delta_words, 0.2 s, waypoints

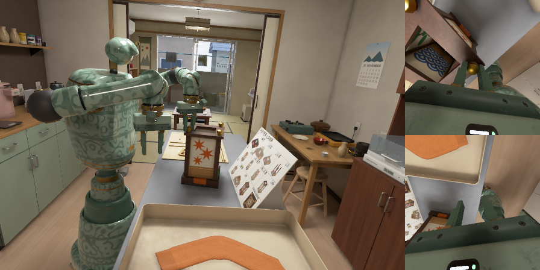R -144 285 703, 0 100 0, -93 0 -38, 40. L -41 289 1005, 0 100 0, -88 0 -48, 24. Base. Camera 1405, 2 30 95, 100 -7 0

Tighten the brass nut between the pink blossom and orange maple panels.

R right 0 L down 1 cw 28 close 10 B500500500
